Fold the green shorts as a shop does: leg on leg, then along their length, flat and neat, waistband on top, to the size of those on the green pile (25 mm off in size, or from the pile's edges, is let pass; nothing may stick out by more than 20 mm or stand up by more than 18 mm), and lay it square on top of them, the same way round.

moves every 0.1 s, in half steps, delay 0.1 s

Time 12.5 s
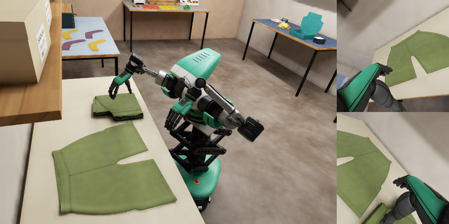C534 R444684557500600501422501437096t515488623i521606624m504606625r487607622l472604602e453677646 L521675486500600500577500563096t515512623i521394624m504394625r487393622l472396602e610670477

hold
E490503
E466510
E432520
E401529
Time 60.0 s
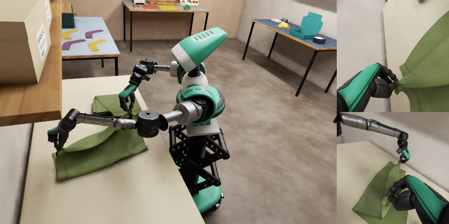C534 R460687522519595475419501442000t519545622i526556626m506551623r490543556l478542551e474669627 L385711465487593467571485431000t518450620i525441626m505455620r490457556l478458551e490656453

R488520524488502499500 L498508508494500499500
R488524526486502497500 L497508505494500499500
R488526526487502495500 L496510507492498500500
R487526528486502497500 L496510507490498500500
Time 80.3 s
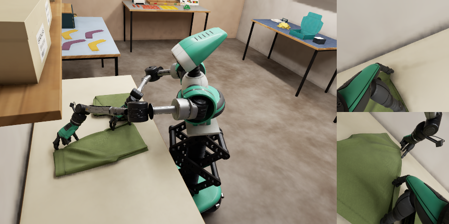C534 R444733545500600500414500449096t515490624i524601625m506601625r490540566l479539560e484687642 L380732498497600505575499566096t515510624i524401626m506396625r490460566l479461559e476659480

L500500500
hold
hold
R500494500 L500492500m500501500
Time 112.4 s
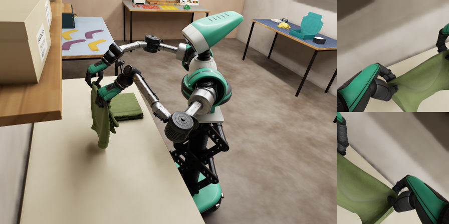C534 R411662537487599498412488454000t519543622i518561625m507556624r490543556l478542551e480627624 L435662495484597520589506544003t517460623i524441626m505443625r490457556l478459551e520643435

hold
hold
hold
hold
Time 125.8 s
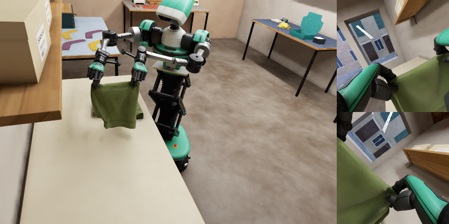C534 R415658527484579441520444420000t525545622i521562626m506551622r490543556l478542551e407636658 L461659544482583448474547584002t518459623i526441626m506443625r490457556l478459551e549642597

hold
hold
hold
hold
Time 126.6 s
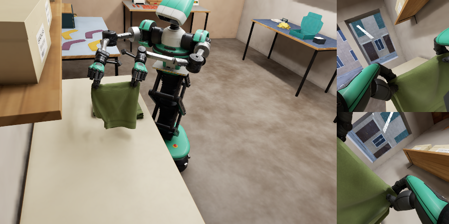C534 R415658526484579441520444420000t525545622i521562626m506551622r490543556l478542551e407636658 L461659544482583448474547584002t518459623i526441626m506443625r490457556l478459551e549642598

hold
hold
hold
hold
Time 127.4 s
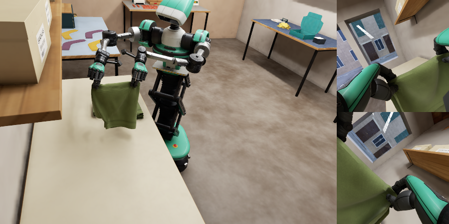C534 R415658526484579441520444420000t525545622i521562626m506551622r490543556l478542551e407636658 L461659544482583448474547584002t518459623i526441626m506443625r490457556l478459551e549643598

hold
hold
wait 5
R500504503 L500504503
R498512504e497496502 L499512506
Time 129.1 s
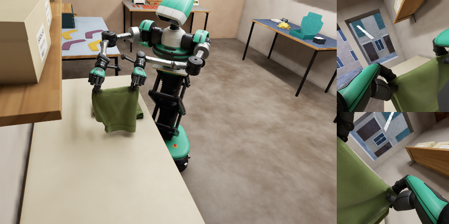C534 R414667529483580442520446418000t525545622i521562626m506551622r490543556l478542551e405638660 L460667546482583447474548584002t518459623i526442626m506443625r490457556l478459551e548647598

R497528515 L494526515
R493526518 L495526516
R492526519 L493526518e495506504
R495524519 L493524520
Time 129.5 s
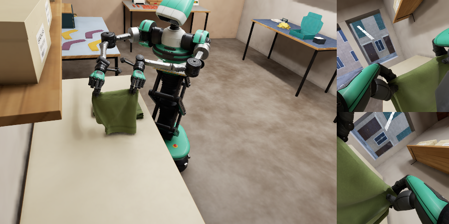C534 R413674533483581443520447418000t525545622i521562626m506550622r490543556l478542551e404641663 L459674550482582446474549583002t518459623i526442626m506443625r490457556l478459551e547651599

R493524520 L493522520
R494522522 L493524520
R493522520501498502500 L493522520
R493520520 L493518523
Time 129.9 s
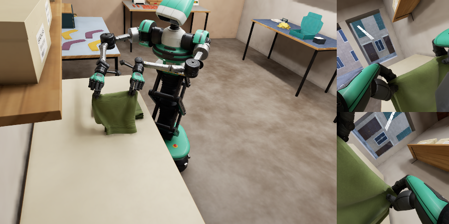C534 R411679537483581443520447418000t525545622i521562626m506550622r490543556l478542551e401645667 L457679554482582446474549583002t518459623i526442626m506443625r490457556l478459551e545653600

R491518522 L493516523
R494516522 L494516522
R495512519 L495514519
R493510518 L493512518
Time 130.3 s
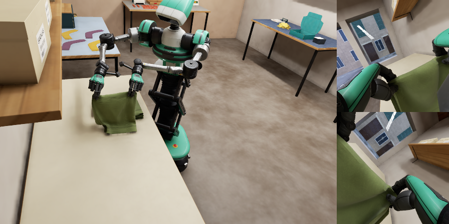C534 R410684541483581444521447418000t525545622i521562626m506550622r490543556l478542551e399647671 L455683558482582446474549583002t518459623i526442626m506443625r490457556l478459551e544655602

R495510516 L495510516
R495508514 L495506514
R498502507 L499502508
R500500503 L500500503
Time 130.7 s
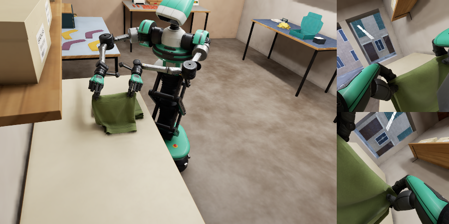C534 R408686545483581444521447418000t525545622i521562626m506550622r490543556l478542551e398648674 L454686562482582446474549583002t518459623i526442626m506443625r490457556l478459551e542657603

hold
hold
hold
hold
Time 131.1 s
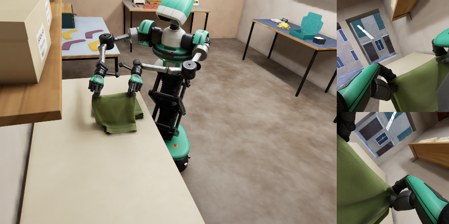C534 R408686545483581444521447418000t525545622i521562626m506550622r490543556l478542551e398648674 L454686562482582446474549583002t518459623i526442626m506443625r490457556l478459551e542657603

hold
R501496502 L503496500
hold
L501498502
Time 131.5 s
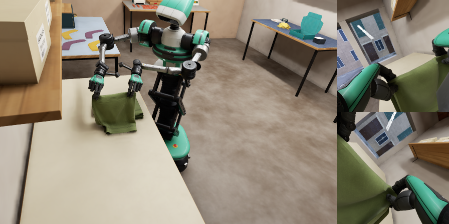C534 R408686545483581444521447418000t525545622i521562626m506550622r490543556l478542551e398648674 L454686562482582446474549583002t518459623i526442626m506443625r490457556l478459551e542657603

hold
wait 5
R498502504 L499502506
R497506510501498502500 L497506510501500502500
R495510514 L495510514
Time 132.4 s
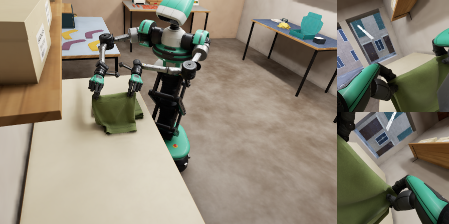C534 R408686546483581444522447418000t525545622i521562626m506550622r490543556l478542551e398648675 L454686563482582446474549584002t518459623i526442626m506443625r490457556l478459551e542657603

R494512515 L497512515503500500500
R495514516503500500500 L496514518
R495514519 L493514520503500500500e491502504
R491512522503502500500 L491514522504500502500e489502506
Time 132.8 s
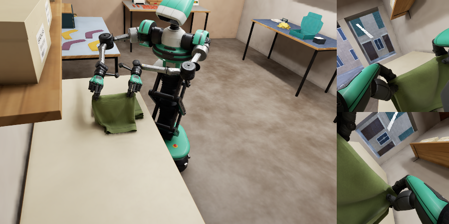C534 R407689549482582445523449417000t525545622i521562626m506550622r490543556l478542551e397649677 L453689566481583448474547584002t518459623i526442626m506443625r490457556l478459551e541659604

R491514524503502500500 L493512523
R491512524504500502500 L492512526504500502500
R491512527 L491512527
R491510527503500500500 L489512528504498502500
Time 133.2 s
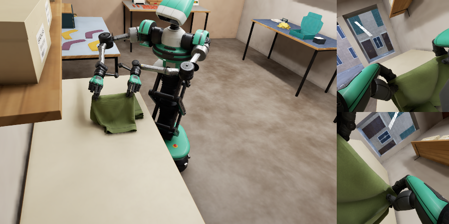C534 R405692554481583447523451416000t525545622i521562626m506550622r490543556l478542551e395649681 L451692571480585450474544586002t518459623i526442626m506443625r490457556l478459551e539660605

R489512528504500502500i498472488 L489512528
R489510528504500502500 L491510527504500502500
R492510529 L492508529504500502500
R491508527503500500500 L492506529504500502500
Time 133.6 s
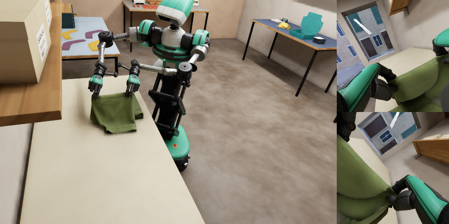C534 R403695560481584449523453415000t525545622i521562626m506550622r490543556l478542551e394648686 L448695577479586453473542587002t518459623i526442626m506443625r490457556l478459551e536662608

R492506526506500501500t497535477 L491506527504500502500
R491504524m499488492 L491504524
R491504522503500500500 L491504522503500500500
R492502519 L493502518503500500500
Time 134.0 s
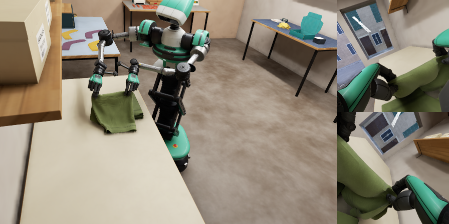C534 R401697566480585451523455414000t525545622i521562626m505549622r490543556l478542551e392647691 L446696583479586455472539588002t518459623i526442626m506443625r490457556l478459551e534664610

R495500514501500502500 L495502514503500500500
R497500510 L497500510
Le499494498
hold
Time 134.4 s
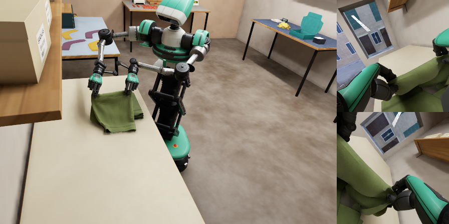C534 R400697569480585451524456413000t525546622i521562626m505548621r490543556l478542551e392646693 L445697585479587456472538588002t518459623i526442626m506443625r490457556l478459551e533664611

hold
hold
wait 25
R496496498500502500500 L494496499500500503500
R489494496500504500500 L490494497499502506500
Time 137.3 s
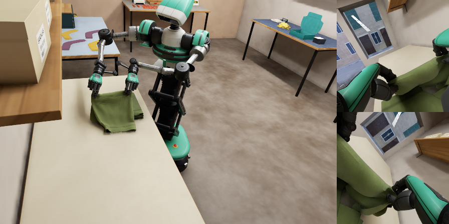C534 R400697568480585451524456413000t525546622i521562626m505548621r490543556l478542551e392646694 L445697585478587456472538588002t518459623i526442626m506443625r490457556l478459551e533663610

R485492494500504500500 L486494495499502506500
R485494494500504500500 L487494492499502506500
R482494493500506500500 L484494492499502506500
R480494493500506500500 L482494493499502506500
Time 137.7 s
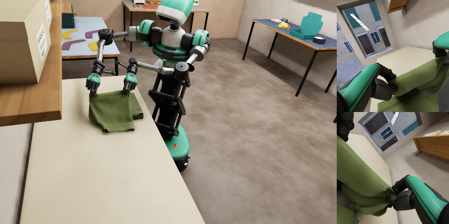C534 R397696567478585452521456413000t525546622i521562626m505548621r490543556l478542551e392646693 L442696584474586456472537589002t518459623i526442626m506443625r490457556l478459551e532663611

R480494493501506502500 L482494496498502507500
R481496495501506502500 L482496496499502508500
R483496498503504500500 L483498498500502507500
R483496501503504500500 L486498501500502507500
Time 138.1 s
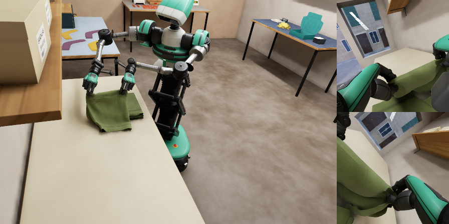C534 R393695566476585454518457412000t525546622i521562626m505548621r490543556l478542551e392646691 L438695583470585456472536589002t518459623i526442626m506443625r490457556l478459551e530663612

R485498504501504502500 L489500506500502507500
R490502507504504502500 L492502509502502506500
R493504510504502502500 L493504510502502506500
R491506512505502504500 L493506510503502508500
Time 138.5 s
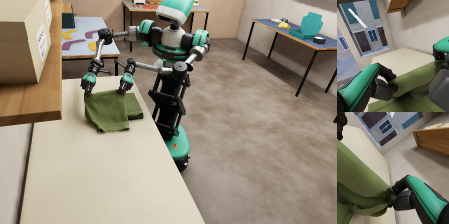C534 R390695567474586457516459410000t525546622i521562626m505548621r490543556l478542551e392645691 L435695584465583457472534590002t518459623i526442626m506443625r490457556l478459551e529664613

R491510512507502502500 L491512512505502506500
R490514510507502502500 L493514513506500505500
R488518511507502502500 L492518513508500507500
R490522513507500502500 L494522512508502507500e502508503
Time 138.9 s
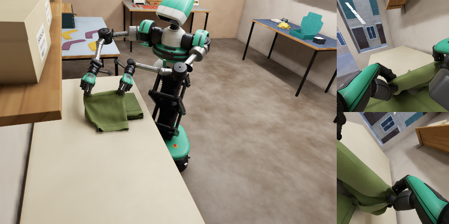C534 R388698569472588461516464408000t525546622i521562626m505548621r490543556l478542551e392644692 L433698586461583461471529591002t518459623i526442626m506443625r490457556l478459551e529666614

R492522513508500504500 L494524512508502507500e502508503
R492524513508500504500 L494526512508502507500e501510504
R494528512508500504500 L494528512509500506500
R493528510508500504500 L494528512509500506500
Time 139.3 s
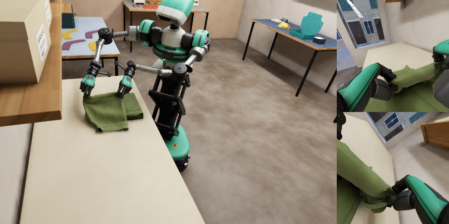C534 R386704572471589466517469406000t525546622i521562626m505548621r490543556l478542551e392644692 L431704589457584467471522593002t518459623i526442626m506443625r490457556l478459551e529668615

R493528510508498504500 L494526512509502506500
R494526512507498502500 L496526511509502506500
R496524511507498502500 L497524510508500504500
R496524511507498502500 L497522510508500504500
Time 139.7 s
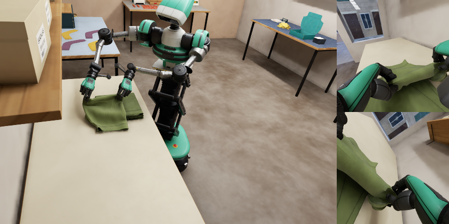C534 R384710575469590470519475405000t525546622i521562626m505548621r490543556l478542551e392645692 L430710592453584473471514595002t518459623i526442626m506443625r490457556l478459551e530671617

R496520508507498502500 L496520511507500502500
R496518508507500502500 L499518508507500502500
R498510504504500502500 L499510506
hold
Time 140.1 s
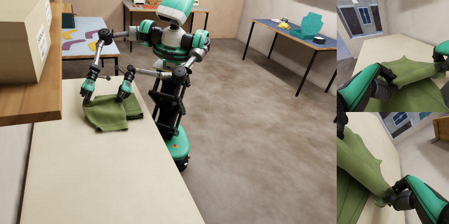C534 R383714577468591474520479404000t525546622i521562626m505548621r490543556l478542551e392645691 L429714594452585477471510595002t518459623i526442626m506443625r490457556l478459551e530673618

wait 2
R502502503 L502500503
R504504505503498500500 L506502505502500499500
R506506505 L508504507
R508506507502498503500 L509504508502500499500
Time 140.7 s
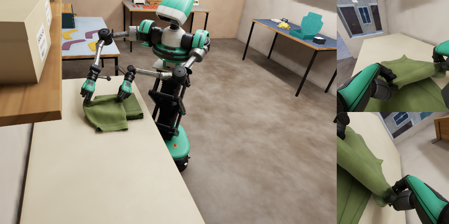C534 R384715577468591475521481404000t526546622i521562626m505548621r490543556l478542551e392645691 L430715594452585477471509595002t518459623i526442626m506443625r490457556l478459551e530673618

R509508508502498503500 L510506510502500499500
R510508510504498502500 L510506510503500498500
R510508510 L511506512
R510506510503498500500 L511504512502500499500
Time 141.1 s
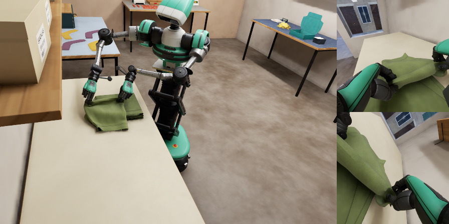C534 R386716579467591476523483404000t526546622i521562626m505548621r490543556l478542551e392645692 L431716596453586479471508595002t518459623i526442626m506443625r490457556l478459551e531675618

R511506512504496502500 L514506512502500496500e506500495
R514508512 L515506513e506500495
R515508513501498502500 L515504516503500498500e508504497
R514508515503498500500 L515504516e509506498
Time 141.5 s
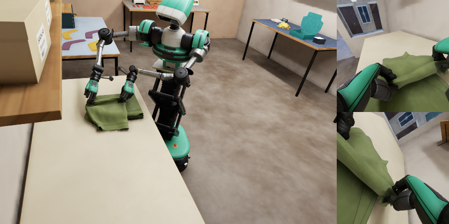C534 R388717581467592477525485404000t526546622i521562626m505548621r490543556l478542551e392645693 L434718598455587479471508595002t518459623i526442626m506442625r490457556l478459551e533675618

R515508516504496502500 L516504518503500498500
R515506516 L518504517503498498500
R516508518501498502500 L519504518503498498500
R517506519503498500500 L519504521503500498500
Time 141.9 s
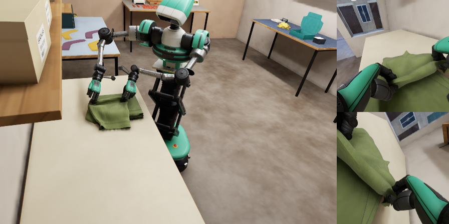C534 R392718585467591477527486405000t526546622i521562626m505548621r490543556l478542551e391645696 L437718601456588481471507595002t518459623i526442626m506442625r490457556l478459551e534676617

R516506521503498500500 L518504524503500498500i493524489
R514506522 L518504524504500499500
R515506523502498499500 L517504525506500498500
R514504525503498500500 L517504525i494525488
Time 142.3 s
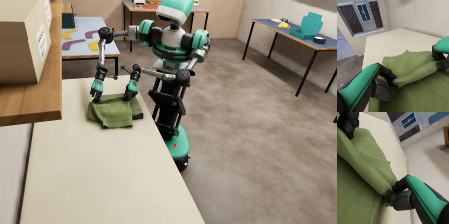C534 R395719589467591477529487405000t526546622i521562626m505548621r490543556l478542551e391645699 L440719605457588482471505596002t518459623i525441626m506442625r490457556l478459551e537678617

R511504524503498500500 L515504526503500498500
R511504524 L515504526503500498500e504502499
R510504523 L511504524503500498500
R509504521 L510504523503500498500
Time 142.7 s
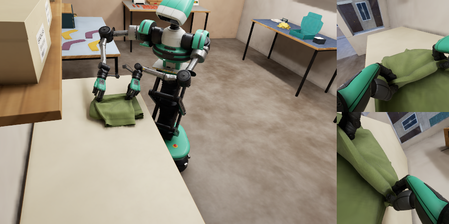C534 R398719593467592477531487406000t526546622i521562626m505548621r490543556l478542551e391644703 L443719609458589483471504596002t518459623i526442626m506442625r490457556l478459551e538679617

R506504521 L508504524
R506504521502500499500 L508504524504500499500
R503504520 L507504525
R503504520 L505504524503500498500
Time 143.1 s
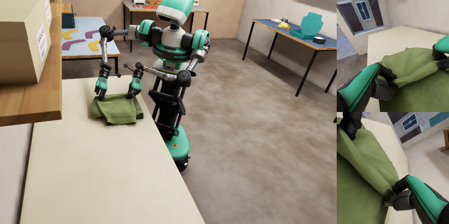C534 R400719597468592477531487406000t526546622i521562626m505548621r490543556l478542551e391644707 L445719614459590484471503596002t518459623i526442626m506442625r490457556l478459551e538680618

R502504519500500500500 L503504523
R499504518 L501504524
R499504518 L500504523504500499500
R499504518502500499500 L500504520
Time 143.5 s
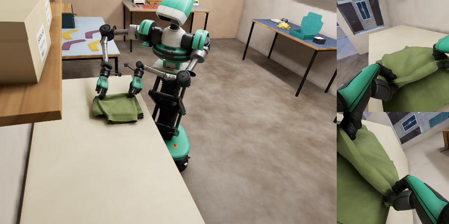C534 R400719601468592476531487406000t526546622i521562626m505548621r490543556l478542551e391643710 L446719618459590485471503596002t518459623i526442626m506442625r490457556l478459551e537681619

R498504517 L500504520
R497504515 L499504518
R497504515500500500500 L499504516
R497504512 L499504516
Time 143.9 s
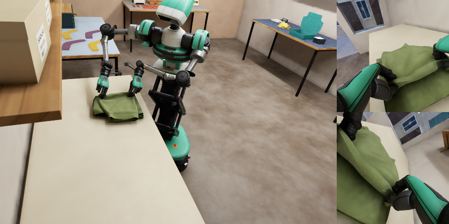C534 R401719604469592476532487406000t526546622i521562626m505548621r490543556l478542551e391642713 L446719620460590485470502596002t518459623i526442626m506442625r490457556l478459551e537681620

hold
hold
hold
hold
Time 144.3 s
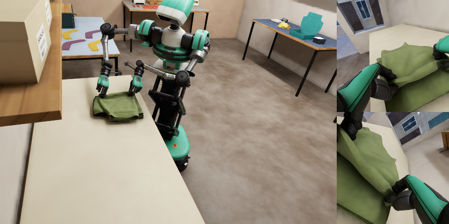C534 R400719605469592476532486406000t526546622i521562626m505548621r490543556l478542551e391642714 L446719622460590485470502596002t518459623i526442626m506442625r490457556l478459551e536682621

hold
R499502506 L500504507
R502500506 L504502509
R503498508 L507498512
R507496510 L508498511
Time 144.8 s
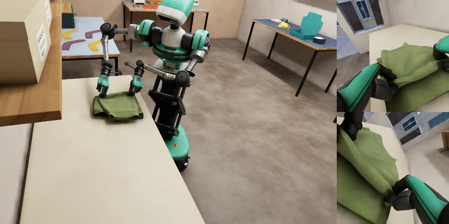C534 R401719606469592476532486406000t526546622i521562626m505548621r490543556l478542551e391642714 L446719622460590486471502596002t518459623i526442626m506442625r490457556l478459551e536682621

R507494510 L510496513e504496495
R509494508 L511494512
R510496510 L510494510
R510498510 L511498512
